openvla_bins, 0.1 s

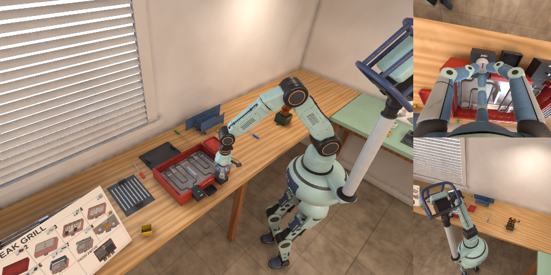R 84 185 1341, -3 77 64, -93 21 -30, 16, tips 0 -15 146, 15 8 146, -15 8 146. Base. Camera 1103, 4 -77 -64

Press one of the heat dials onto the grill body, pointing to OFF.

128 129 129 128 128 128 17 128 129 128 127 127 128 130 127 128 128 128 128
